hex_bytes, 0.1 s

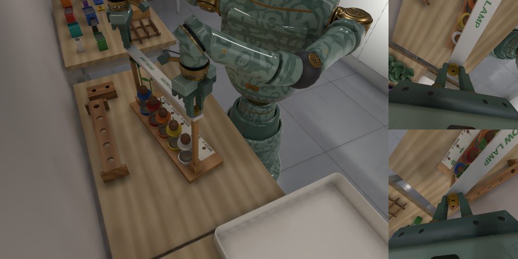R -238 503 839, 0 100 0, -3 0 -100, 25. L -3 502 502, 0 100 0, 68 0 73, 26. Base. Camera 821, -1 76 65, 100 1 0

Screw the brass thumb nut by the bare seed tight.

800800800800800800DBC8007FA7FE7FF80080FAA2800800800
